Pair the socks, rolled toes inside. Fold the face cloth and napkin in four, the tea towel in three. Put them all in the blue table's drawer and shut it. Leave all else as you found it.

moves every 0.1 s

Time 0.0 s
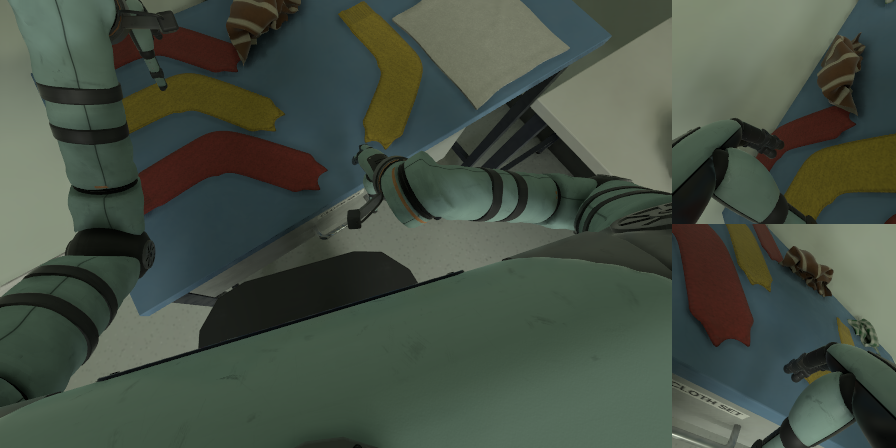C573 R518626311500600500472500596081t513490603i518589604m503590605e597597289 L434594348500600500528500404080t513510603i518411604m503410605e430599272 E484567

R500499499 L500498499
E501490
E502465
E503435
E504416
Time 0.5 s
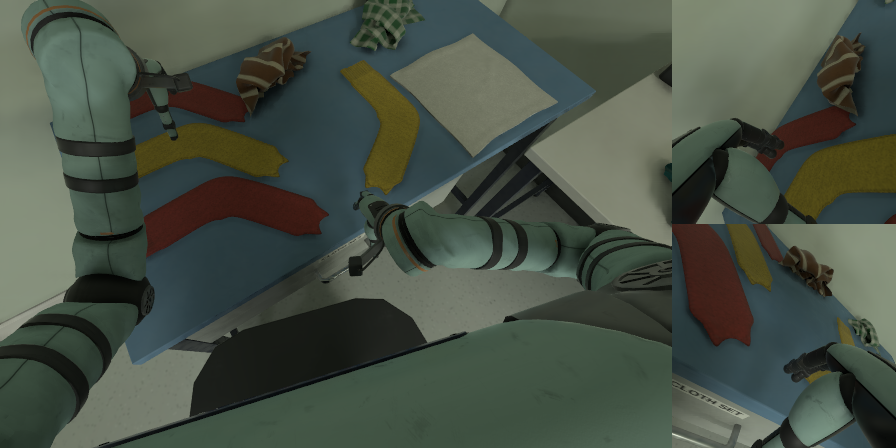C563 R518628307500600500473500596081t513490603i518589604m503590605e598599284 L435596345500600500527500404080t513510603i518411604m503410605e430601269 E484557

E504417
E503440
hold
hold
hold
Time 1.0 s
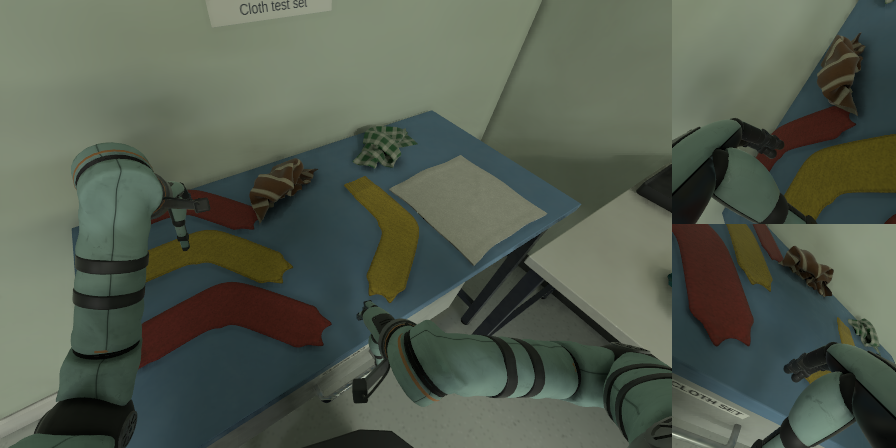C548 R520632302500600500475500597081t513490603i518589604m503590605e599603278 L437601342500600500525500403080t513510603i518411604m503410605e431605265 E485542

hold
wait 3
E489499
E464497
E431495
E399493
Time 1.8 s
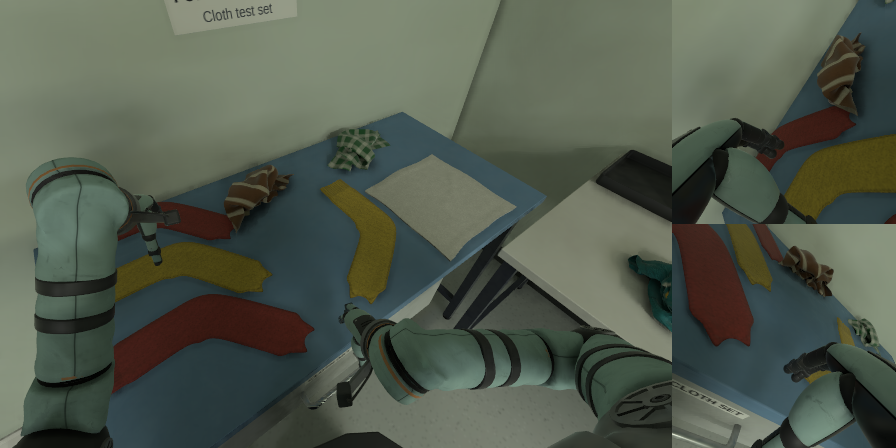C547 R513632303500600500467500594081t513490603i518589604m503590605e594603286 L428601336500600500533500406080t513510603i518411604m503410605e428605259 E480542

E377491
E367490
R500498499 E372490
E390492
E421494
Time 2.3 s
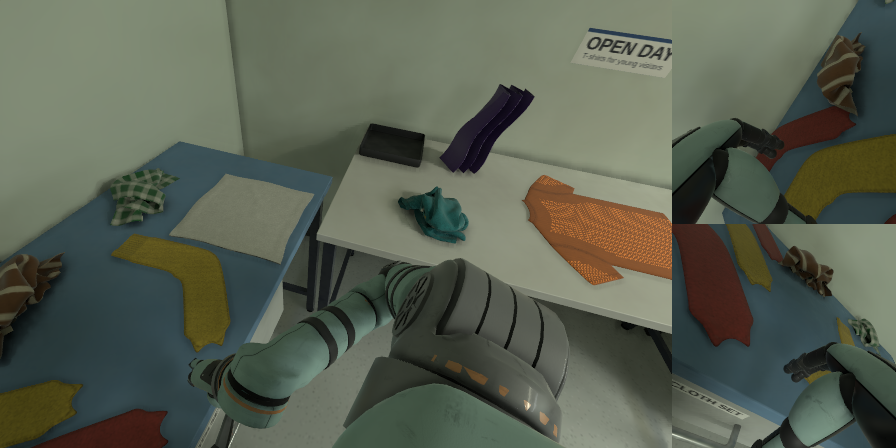C541 R461634293500600500413500549081t513490603i518589604m503590605e533606333 L376603261500600500587500451080t513510603i518411604m503410605e426607204 E439539

hold
hold
hold
hold
hold
L501499499
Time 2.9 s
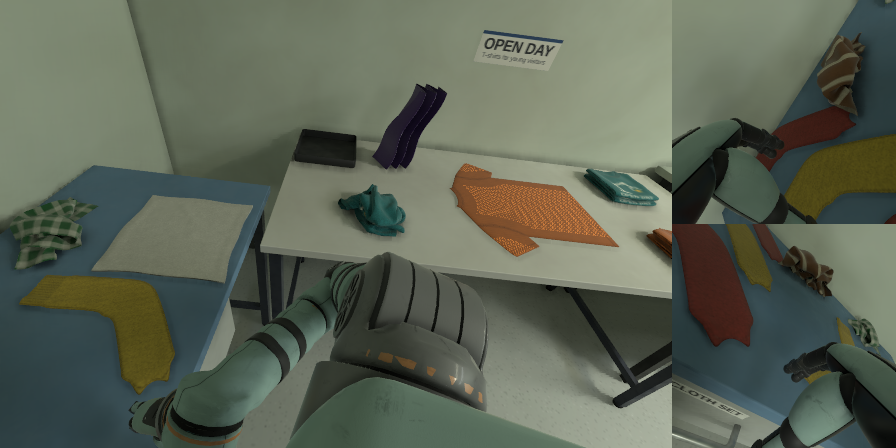C540 R452635286500600500406500535081t513490603i518589604m503590605e517606337 L372604241500600500594500465080t513510603i518411604m503410605e431608192 E430538

hold
B500500503
B500500514
B500500531
B500500546
B500500556
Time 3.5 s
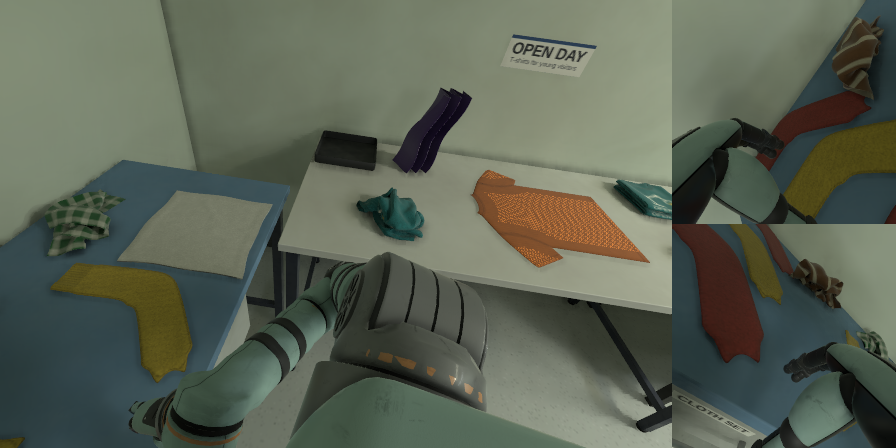C540 R452635286500600500406500535081t513490603i518589604m503590605e517606337 L372604241500600500594500465080t513510603i518411604m503410605e431608192 E430538

B500500561
B500500560
B500500552
B500500539
B500500522
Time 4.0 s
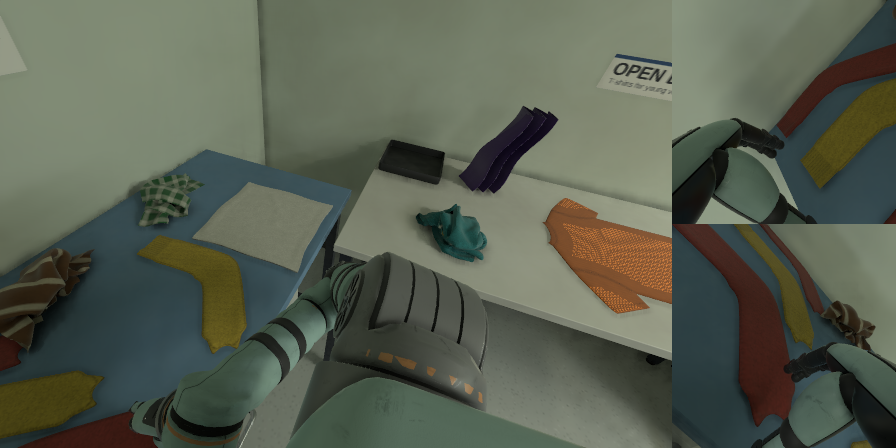C540 R452635286500600500406500535081t513490603i518589604m503590605e517606337 L372604241500600500594500465080t513510603i518411604m503410605e431608192 E430538

hold
hold
hold
hold
hold
E501501
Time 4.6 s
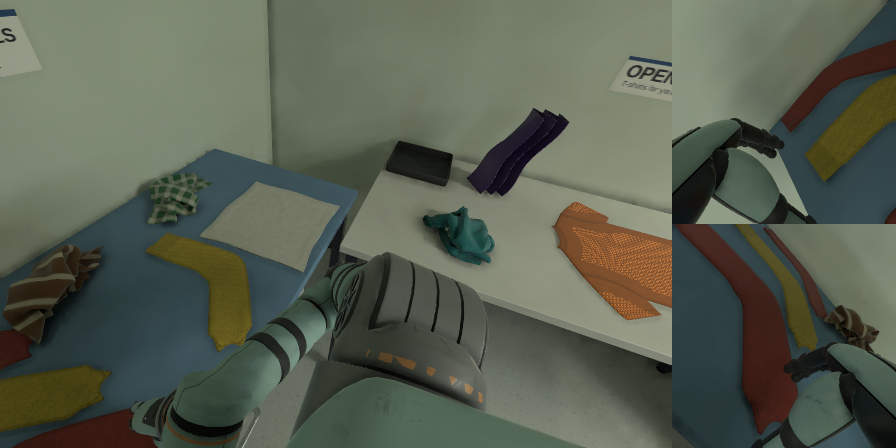C540 R452635286500600500406500535081t513490603i518589604m503590605e517606337 L372604241500600500594500465080t513510603i518411604m503410605e431608192 E430538

E515503
E541506
E575511
E606515
E630518
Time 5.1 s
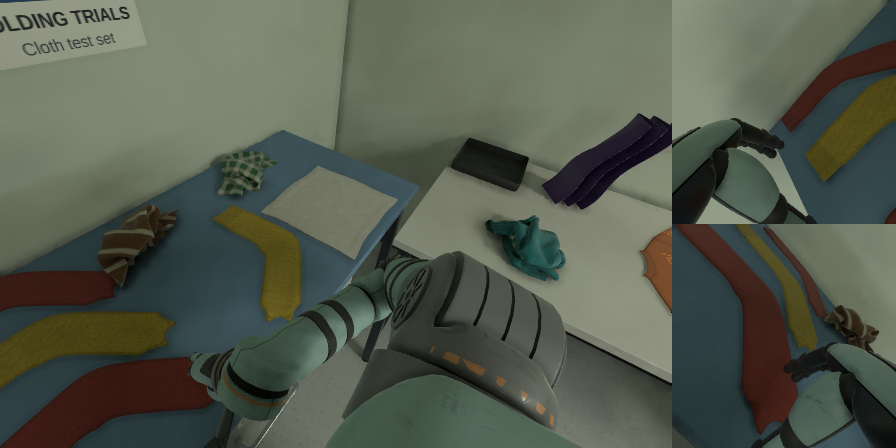C543 R465634295500600500415500553081t513490603i518589604m503590605e539605332 L377602268500600500584500447080t513510603i518411604m503410605e425607208 E442540

E644520
E646521
E637520
E618517
E589513
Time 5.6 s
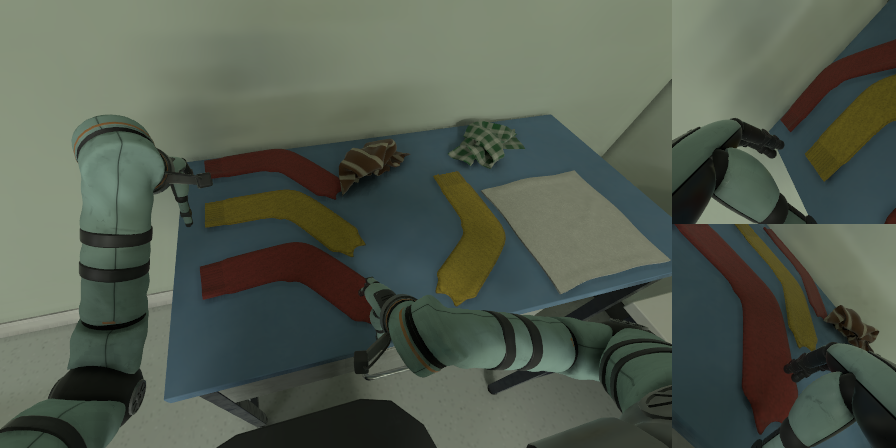C552 R520631303500600500476500597081t513490603i518589604m503590605e599602278 L438599343500600500524500403080t513510603i518411604m503410605e431604267 E486546

E554508
hold
hold
hold
hold
hold
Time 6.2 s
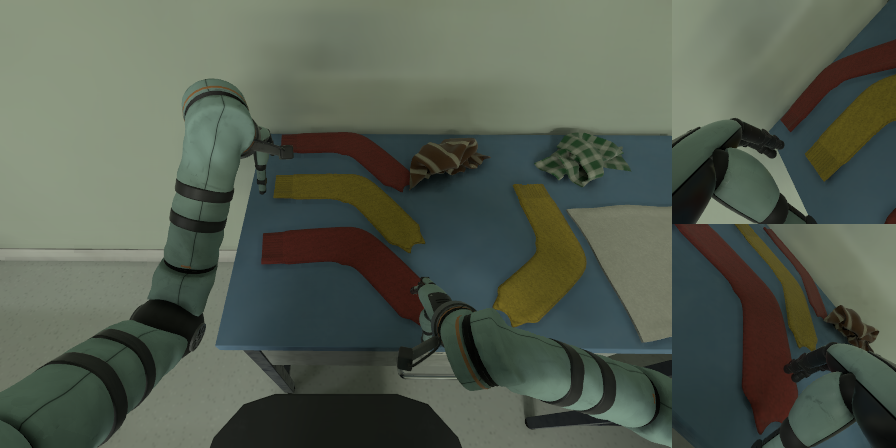C554 R537630297500600500500500600081t513490603i518589604m503590605e608601253 L468599356500600500500500400080t513510603i518411604m503410605e442603283 E500548

hold
R493493501501498501500t500502501i500498501m500498500e476528471
R497491502500499500500t500507501i500493501m500492500e454547444
R504495500500502499500t500511501i500489501m500488500e465530457
R503498498t500512500i500488500m500488500e486509483
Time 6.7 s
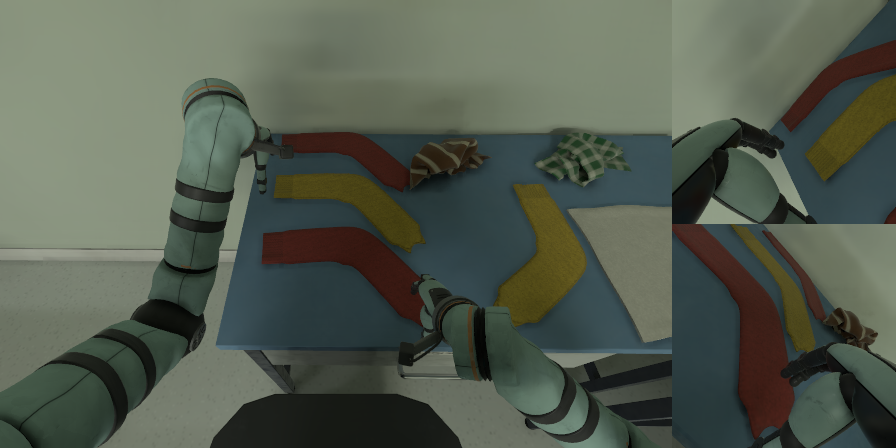C554 R537628297499600499500501600069t513498605i518579606m503580605e596614238 L468599356500600500500500400080t513510603i518411604m503410605e443603284 E500548

R501499499t500512500i500489500m500488500
Rt500505500i500499500m500496500
Rt500512500i500492500m500495500
Rt500503500i500498500m500498500
Rt500503500i500496500m500495500
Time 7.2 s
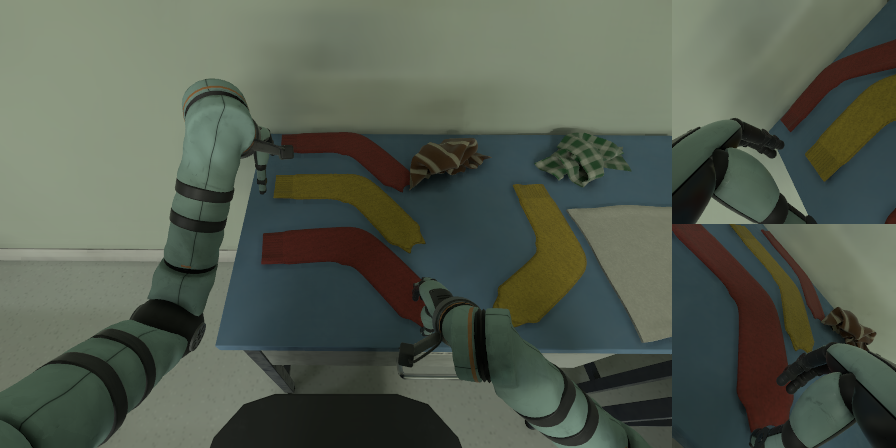C554 R538628297500600500500500600047t513511605i518570606m503571605e595614237 L468599356500600500500500400080t513510603i518411604m503410605e442603283 E500548

Rt500508499i500495499
R500497502501499500500t499500500i500498500m500498500 L499499501t500495501i500505501m500506500
R501495506503498500500t500499500 L499500504t500489501i500511501m500511500e492497504
R502492511506497500500 L499501507t500489501i500512501m500512500e486494507
R504489516509496500500e512492507 L498502511t500488500i500511500m500512500e481491509
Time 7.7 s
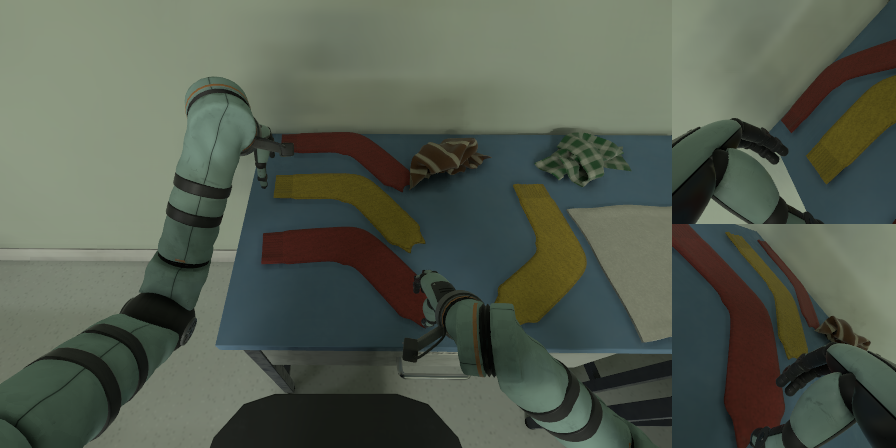C554 R538626301500600506497494600044t513511604i518568606m504568605e596614237 L468600359500600500500500400065t513500605i518423606m503422605e439602285 E500548

R505487520511494500500e521486513 L497502514t500489500i500511500m500512500e482489510
R506486523512493501500e524482515 L497503516t500495500i500503500m500502500
R506486524512493502500e525479514 L497503516t501481498i500512499m500506499
R506486523512493502500e525477513 L497502516t500497500i500502500m500503500
R506485523512494502500e521479509 L498502516t500487498i500510499m500507499
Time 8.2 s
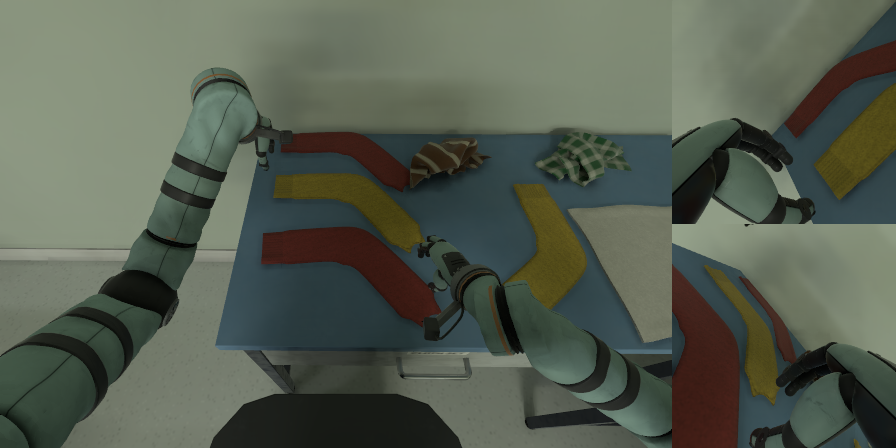C554 R541619314496597526486474595044t513511604i518568606m504568605e609603245 L466602367500600499500499400038t513484604i518435605m504431605e434596290 E500548

R506485523512494502500e519480507 L497503516t499506500i500497500m500501500
R506485523512493503500e517480505 L496503516
R506486523512493503500e516480505 L497503516t500507501
R506486523512493503500e515479507 L498503515501501499500
R506487522511494503500e513481506 L497503514
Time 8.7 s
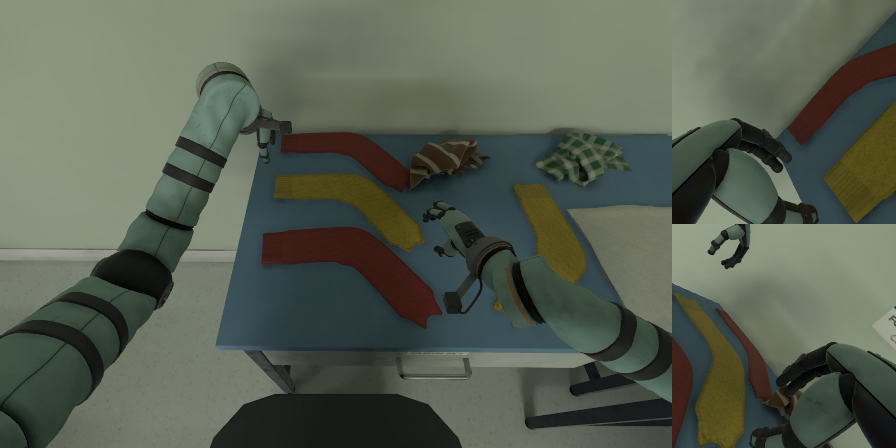C554 R545611329486587547475451584044t513511604i518568606m504568605e618592248 L465605377500600499499499400044t513489605i518432605m504432605e433591294 E500548

R505488518510495503500e509486505 L497502512
R503491513507496503500e506490503 L498500509
R502494507504497502500e502495502 L498500504
R500496502e501498501 L499498501
R499499499501500500500e500500502
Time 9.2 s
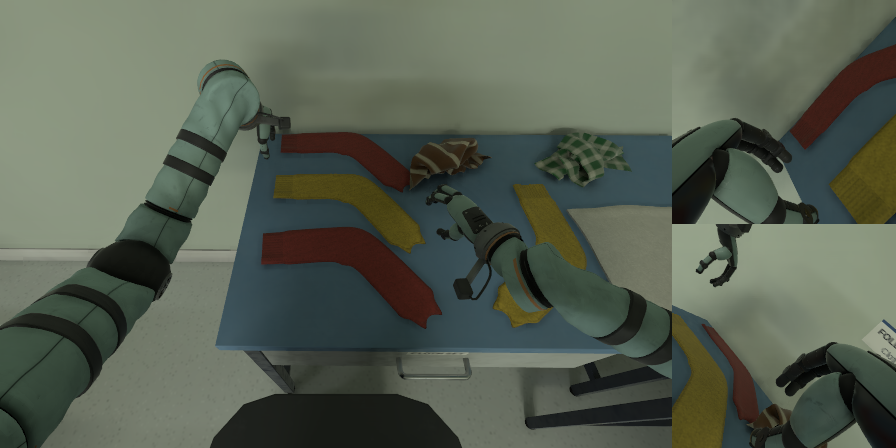C554 R546608335481582554472443577044t513511604i518568606m504568605e622586250 L464606381500600500499500400044t513489605i518432605m504432605e433588296 E500548

Re499501501
hold
hold
R499498499
R499497499 L498498497
R499497499 L498497497
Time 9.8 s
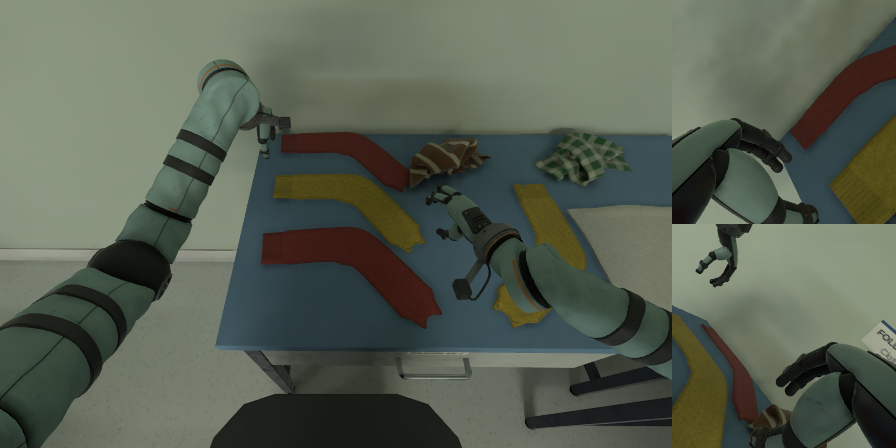C554 R546608335481582554473443577044t513511604i518568606m504568605e622587250 L464606381500600500499500400044t513489605i518432605m504432605e432589296 E500548

hold
R499498499
hold
hold
R498497500501500500500
R496491503504499503500
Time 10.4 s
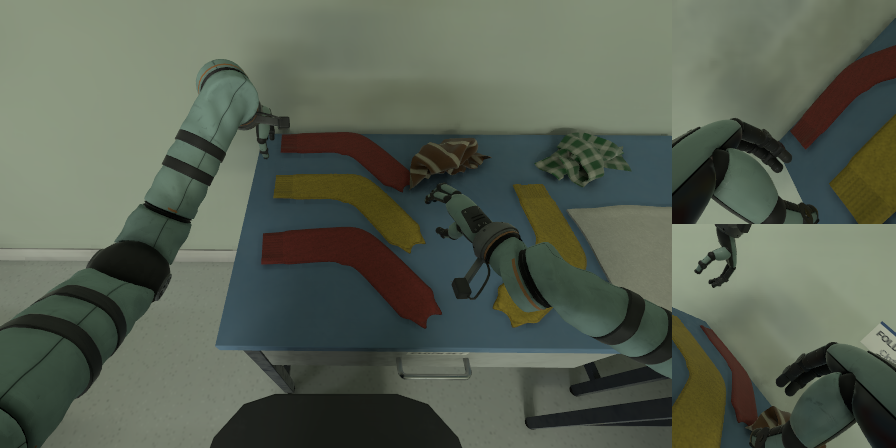C554 R546607335480581555473442576044t513511604i518568606m504568605e621587250 L464605381500600500499500400044t513489605i518432605m504432605e432589296 E500548

R492484508507498506500e498501505
R488476511510496509500e497500509
R484469513513494512500e496502510
R480463512515490514500e494503511
R475460508515486515500e493503512
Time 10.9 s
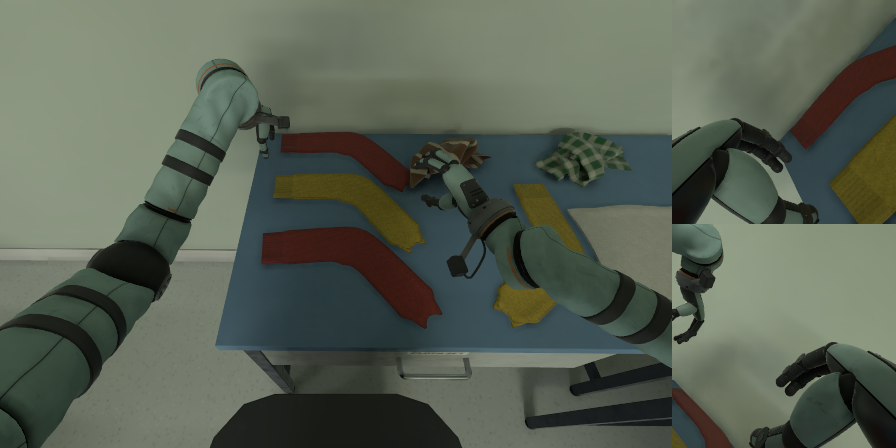C554 R538593342460564566478423561044t513511604i518568606m504568605e620587254 L464605381500600500499500400044t513489605i518432605m504432605e432589296 E500548

R472461503514481514500e491504514
R469466497512477511500e490504516
R468474492508474506500e489504518
R468485490503472500500e487504519
R472498490497473494500e486502520
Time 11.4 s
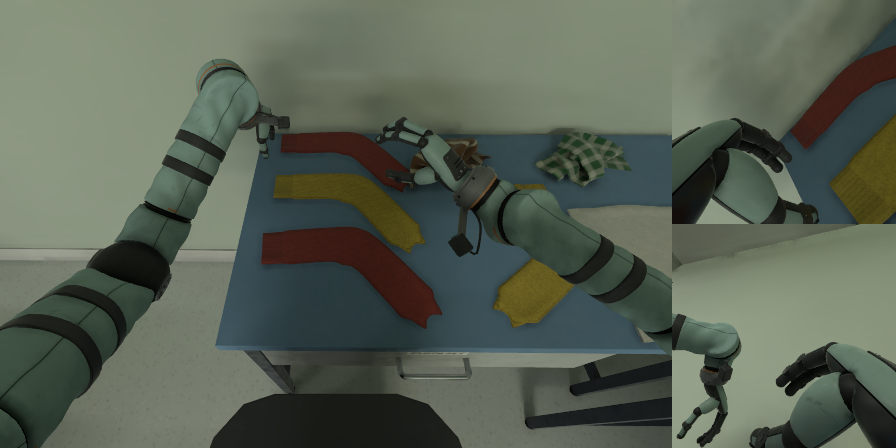C554 R520577340425544549470411535044t513511604i518568606m503568605e615588264 L464605381500600500499500400044t513489605i518432605m504432605e432589296 E500548

R478512492490477487500e486502520
R487523498485483481500e486501521
R497530507481491476500e486498522
R508532515479500473500e486495521
R517531521479509472500e486494520
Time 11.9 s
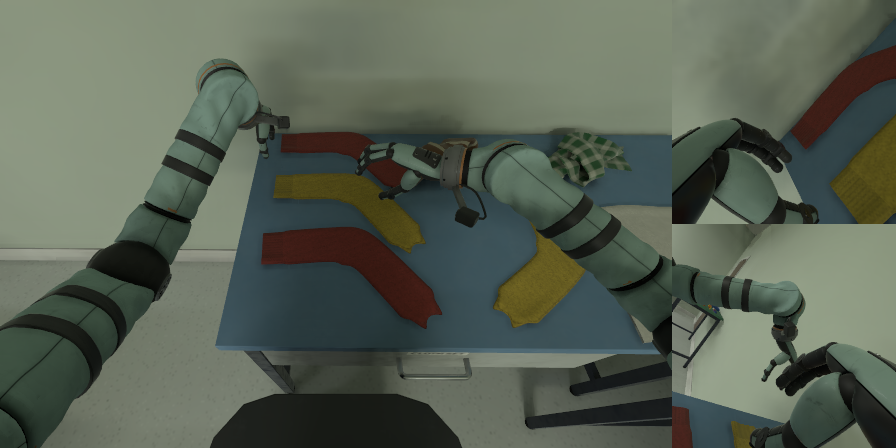C554 R516592341440579512434442547045t513511604i518568606m503569605e607588274 L464605381500600500499500400044t513489605i518432605m504432605e432589296 E500548

R526527526480517472500e487493520
R532521530482523474500e487493519
R535514530486528477500e487493518
R536508528490530480500e488494515
R534502525494529483500e489494513
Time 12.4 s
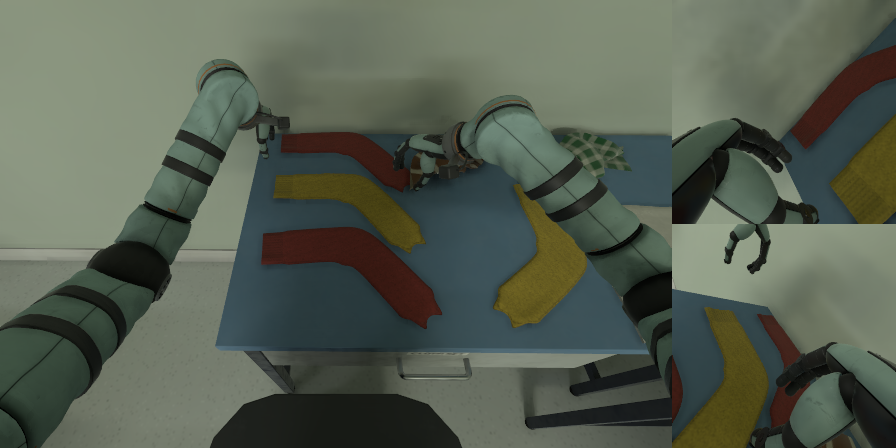C554 R535604357482598500449491586045t513511604i518568606m504569605e601585283 L464605381500600500499500400044t513489605i518432605m504432605e432589296 E500548

R530497520497526487500e491495511
R525495514499521490500e492496509
R519495510500516492500e494497507
R512496506501510495500e495498505
R504497501501505498500
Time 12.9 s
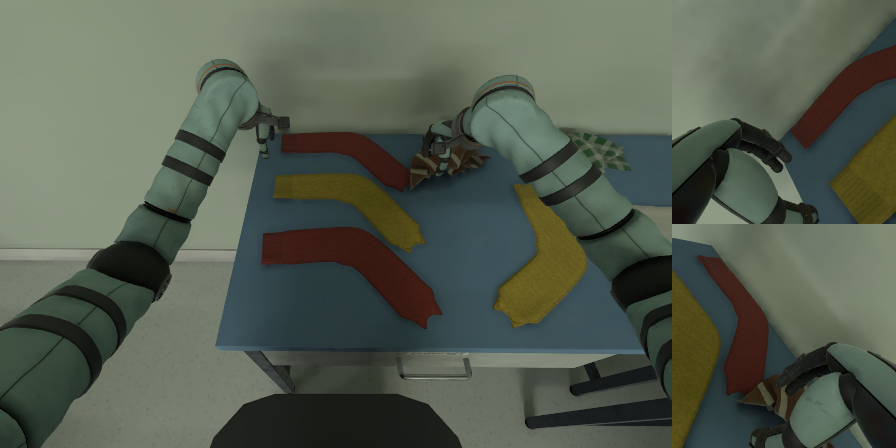C554 R549603365499600500483500599045t513511604i518568606m503569605e598583287 L464605381500600500499500400044t513489605i518432605m504432605e432589295 E500548

hold
hold
hold
R500500499 L500500499
R500505499e500503503 L500505499e505507501
R500513499499500500500e503510505 L500514499e508519501
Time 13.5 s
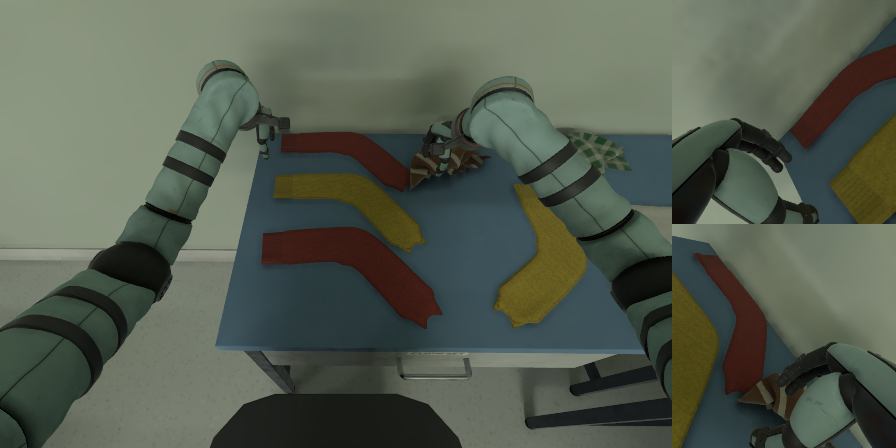C554 R549604365500600500484500599045t513511604i518568606m503569605e598582287 L464606380500600500499500400044t513489605i518432605m504432605e433589295 E500548

R499521500e504517506 L499522499499500500500e509528502
R499526500e505520505 L499526500e510531502
R500523500e505520505 L500523500e508530502
R500519499e505519506 L500519499e508529503
R500517498e505519507 L499517498e508529503
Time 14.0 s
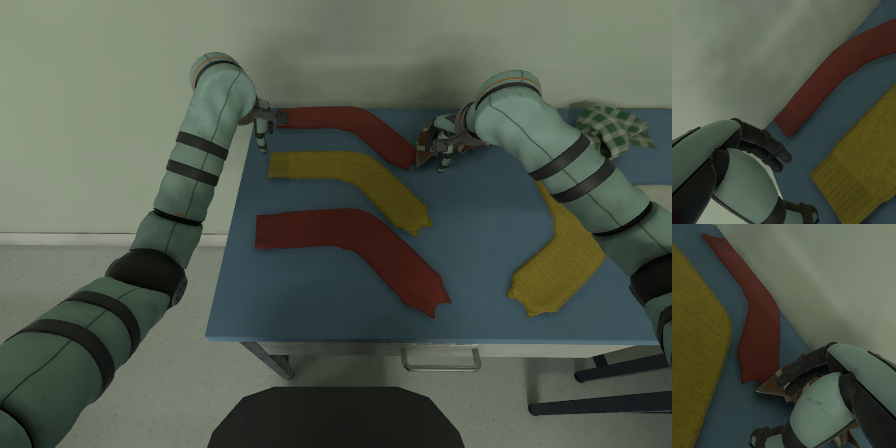C557 R549605359500600499484501599045t513511604i518568606m503569605e601580283 L464607374501600499499499400044t513489605i518432605m504432605e438593289 E500548

R500517498e505518507 L499517498e509529504
R500516499e506516508 L500516499e512528504
R499512499e507513509 L500512499e515527505
Re507507509 L500504498501500501500e516521505
R499497498 L500497498e512509503
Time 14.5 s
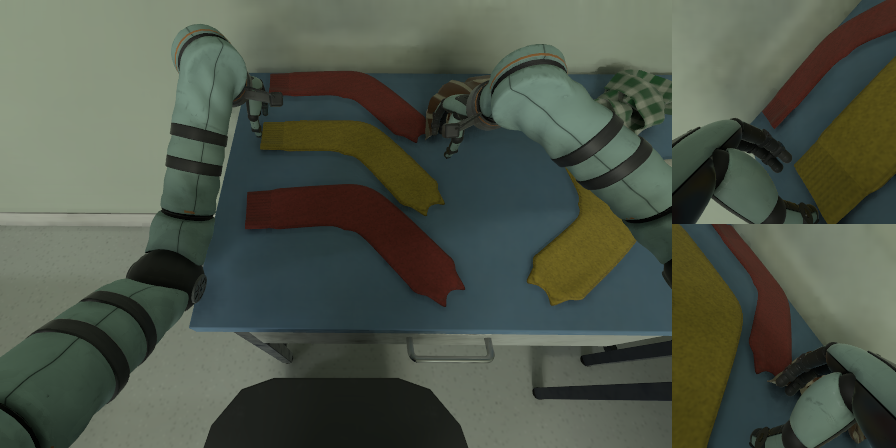C561 R549599351500600499484501599045t513511604i518568606m503569605e606574279 L464601367500600500499500400044t513489605i518432605m504432605e445595283 E500548

Le505499501
hold
hold
hold
R500500500 Le489498503
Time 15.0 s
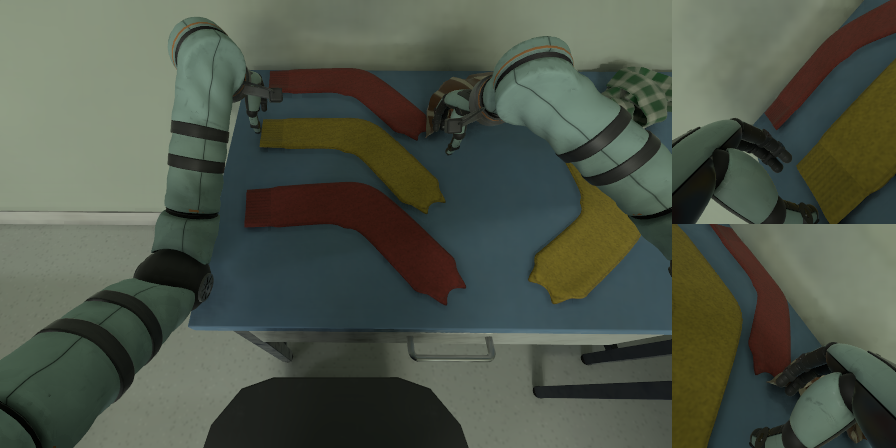C561 R549598351500600499484500599045t513511604i518568606m503569605e606574280 L464600367500600500499500400044t513489605i518432605m504432605e446595284 E500548

Le471494506
L499498499e459489509
R499498498501500499500 Le456483510
L499499499500500499500e456478510
Le458472510
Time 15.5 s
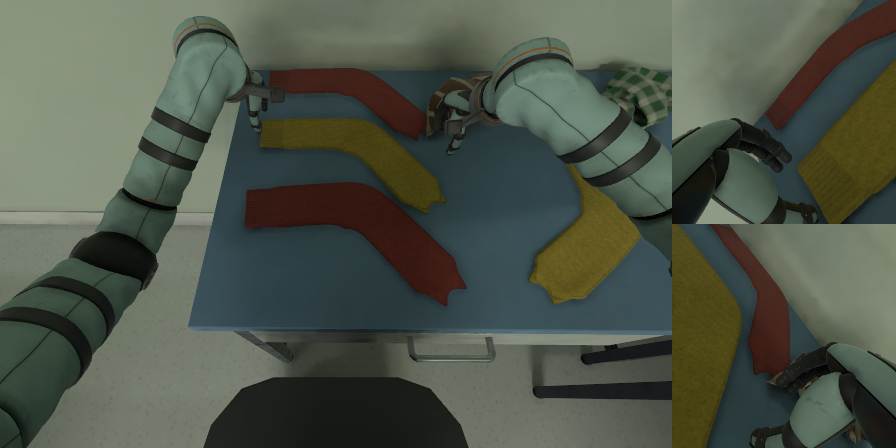C561 R549598351500600500484500599045t513511604i518568606m503569605e606574280 L464600367499600500499500400044t513489605i518432605m504432605e427588288 E500548

Le462468510
Le467464510
Le476468508
L499498498
hold
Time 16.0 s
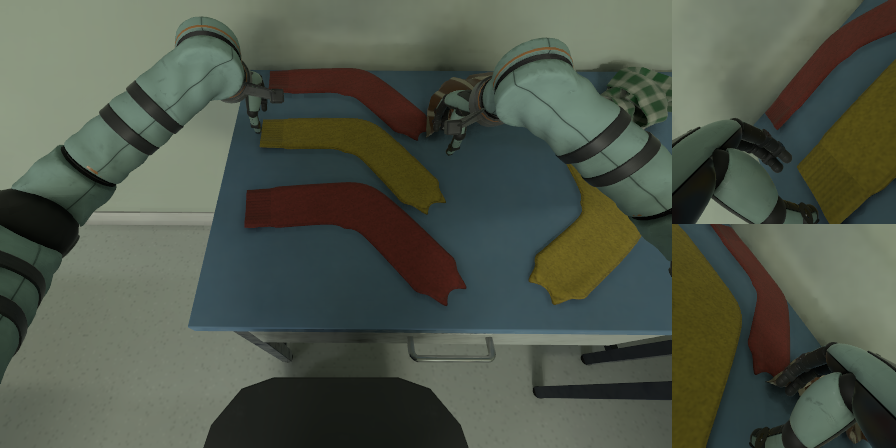C561 R549598351500600500484500599045t513511604i518568606m503569605e606574280 L464600367499600500499500400044t513489605i518432605m504432605e412574292 E500548

hold
hold
B507500500
B518499498
B527498497
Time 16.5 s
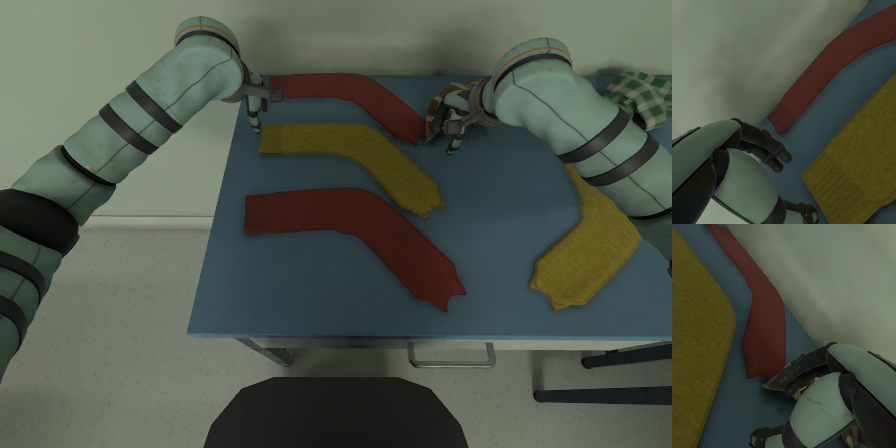C561 R549598352500600501484499599045t513511604i518568606m503569605e606574281 L464600368500600500499500400044t513489605i518432605m504432605e412574292 E500548

B527498497
B517499498
hold
hold
hold
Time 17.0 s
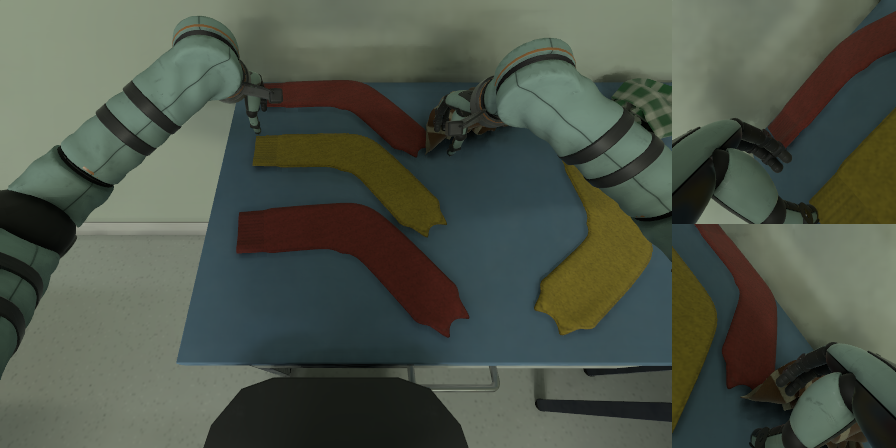C561 R549597351500600501484499599045t513511604i518568606m503569605e607574280 L464599366500600501499501400044t513489605i518432605m504432605e411574292 E500548

hold
hold
hold
hold
hold
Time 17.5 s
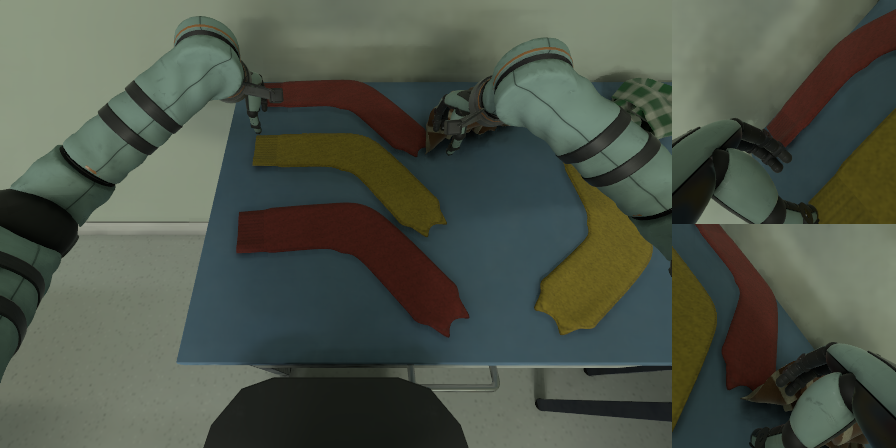C561 R549598351500600500484500599045t513511604i518568606m503569605e606574279 L464600366500600500499500400044t513489605i518432605m504432605e412574292 E500548

hold
L500499500
R497500503 L501500505
R494501506 L501500510
R491502509500499500500 L502501517
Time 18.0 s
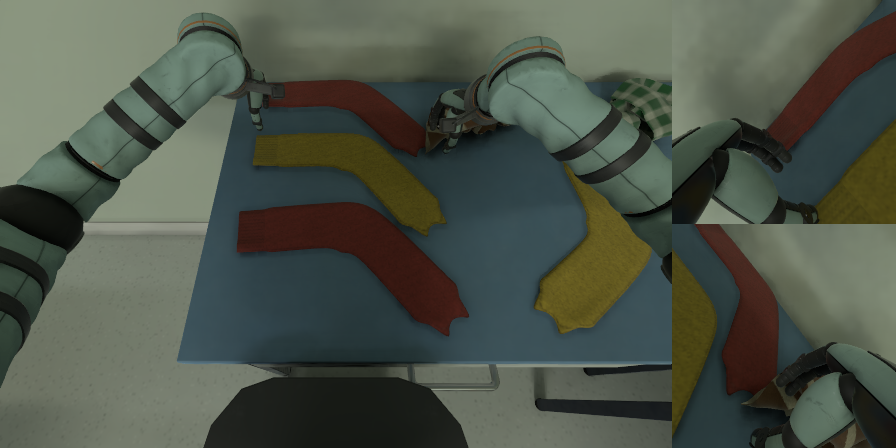C561 R547599353500600500484500599045t513511604i518568606m503569605e605574281 L464601370500600500499500400044t513489605i518432605m504432605e413573293 E500548

R488503512 L503503523
R486504514500499500500 L504503527
R485504515501498500500 L503503529
R485504516 L503503529
R485504515500499500500 L504503528501499500500
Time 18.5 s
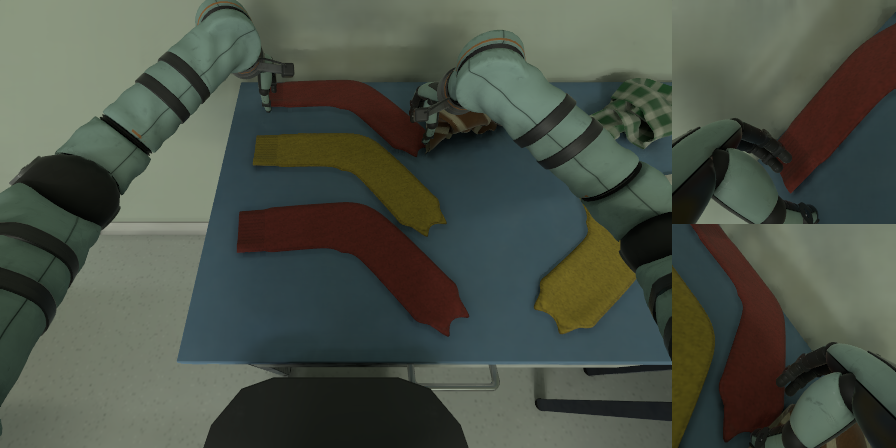C561 R540602362500600500481500598045t513511604i518568606m503569605e596575287 L466604386500600499499499400044t513489605i518432605m504432605e426568299 E500548

R486504514500499500500 L504503528
R488503513501499501500 L503503525
R491502510501499500500 L502501519
R493501506 L502500512
R496499502
